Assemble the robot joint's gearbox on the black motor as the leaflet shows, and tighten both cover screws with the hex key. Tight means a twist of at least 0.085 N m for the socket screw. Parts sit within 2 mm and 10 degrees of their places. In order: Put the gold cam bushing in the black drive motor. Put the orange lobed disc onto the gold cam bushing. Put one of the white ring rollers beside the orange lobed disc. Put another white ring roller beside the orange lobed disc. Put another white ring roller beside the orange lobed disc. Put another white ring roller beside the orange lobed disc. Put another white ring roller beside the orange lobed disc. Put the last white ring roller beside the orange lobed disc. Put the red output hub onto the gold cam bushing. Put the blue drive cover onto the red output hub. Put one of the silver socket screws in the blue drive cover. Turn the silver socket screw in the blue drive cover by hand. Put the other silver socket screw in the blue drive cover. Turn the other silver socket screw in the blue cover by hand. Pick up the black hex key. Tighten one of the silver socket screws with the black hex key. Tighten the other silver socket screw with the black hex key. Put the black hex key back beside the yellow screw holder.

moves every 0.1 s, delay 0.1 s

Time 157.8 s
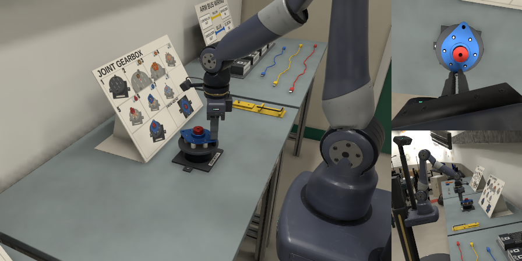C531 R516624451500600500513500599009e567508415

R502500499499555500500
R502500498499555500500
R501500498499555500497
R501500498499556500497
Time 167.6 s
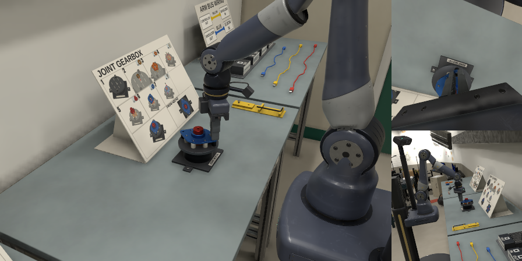C531 R516625451500600500506500400008e567508416

R500500499500541500500
R500500499500519500500
hold
hold
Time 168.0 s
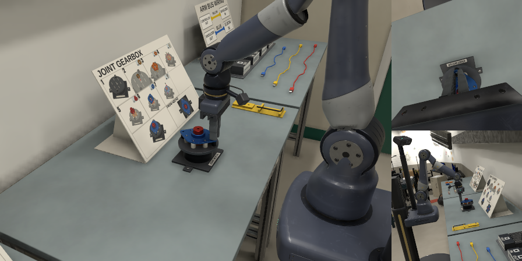C531 R516625451500600500458500409008e567508416

R500500499500497500505
R500500499500492500500
R500500500500474500500
R500500500500455500500
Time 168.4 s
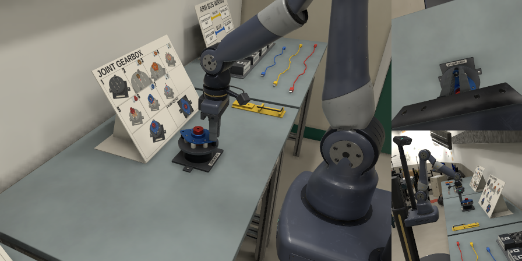C531 R516625451500600500475500403013e567508416

R500499500500446500500
R500499500500444500500
R501499500500445500500
R501500500500445500500
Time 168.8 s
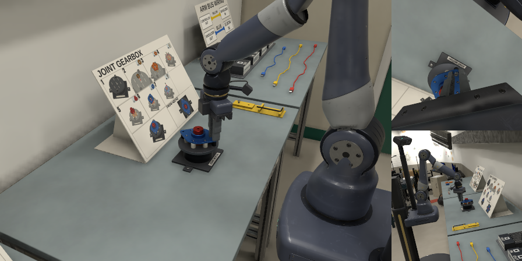C531 R516625451500600500555500416013e567508415

R500500500500445500500
R500500501500444499500
R501500500500445499500
R501500500500444500500
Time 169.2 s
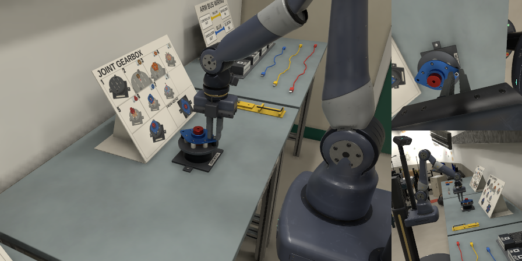C531 R516625451500600500597500474013e567508416

R500499500500444500500
R500499500500444500500
R501500500500445500500
R501500500500444500500
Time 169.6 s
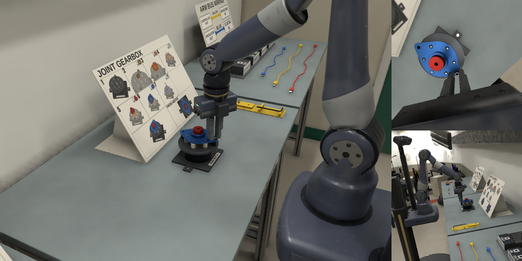C531 R516625451500600500584500555013e567508416

R500500500500444500500
R500500500500444500500
R501500500500445500500
R501499500501444500500
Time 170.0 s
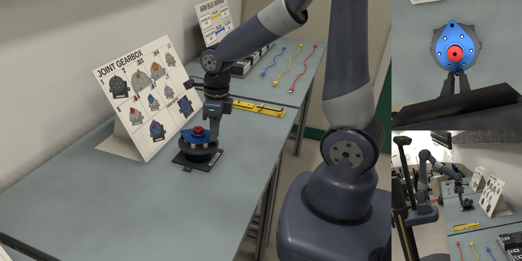C531 R516625451500600499514501599013e567508416

R501499501501445500500
R500500500500445500500
R500500500500445500500
R500500500501444500500
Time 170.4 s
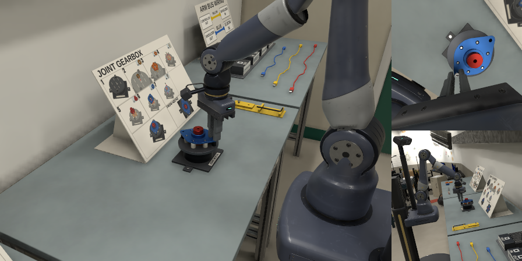C531 R516625451500600499437500577013e567508416

R501500500501444500500
R501500500500444499500
R501499500500444499500
R500499500500444500500
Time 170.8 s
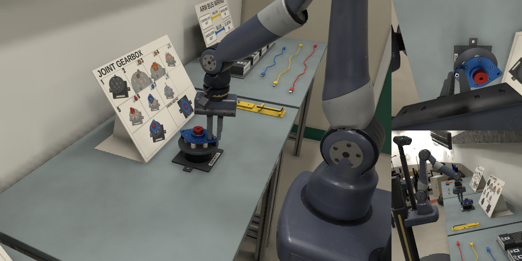C531 R516625451500600500400500504013e566508416

R500500500500445501500
R500500501500449500500
R501500500500468500500
R501500500500489500500
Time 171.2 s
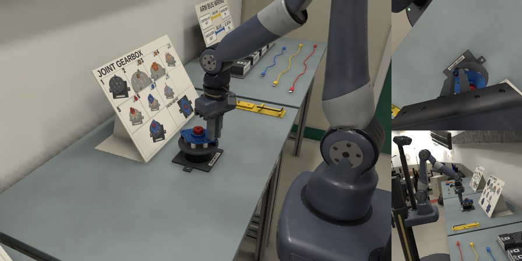C531 R516625451500600500426500433013e566508416

hold
hold
R500499500500502500493
R500499500500507500500
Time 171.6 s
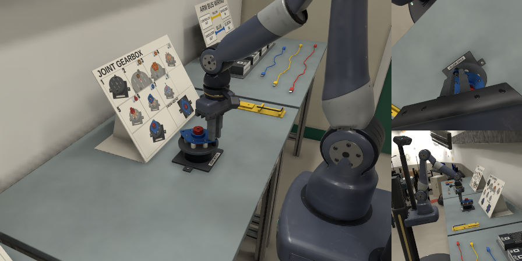C531 R516625451500600500428500430013e566508416

R500500500500526500500
R500500500500545501500
R500500500500554501500
R500500500500555500497
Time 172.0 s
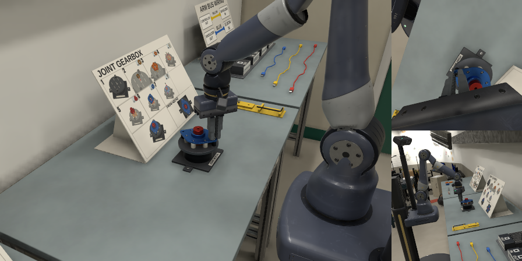C531 R516625451500600500404500470009e567508416

R500500500500556500497
R501500500500556500497
R501500500499556500497
R501500500499556500497
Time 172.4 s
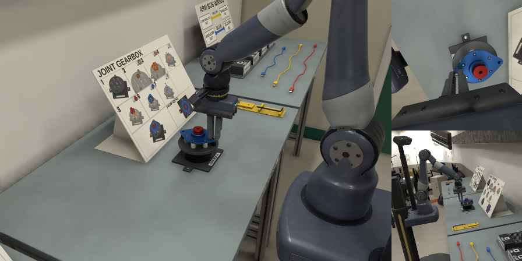C531 R516625451500600500414500551009e566508416

R501500500500556500497
R501500499500555500497
R501500499500555500497
R501500499500556500497
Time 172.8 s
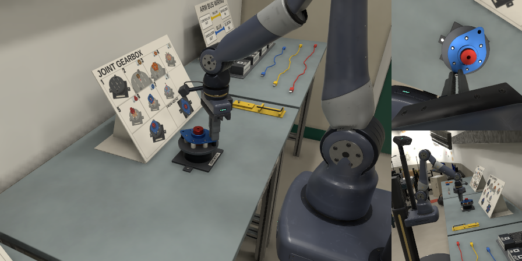C531 R516625451500600500481500598009e566508416

R501500499499556500497
R501500499499555501497
R501500499500556500500
R501500499499555500500
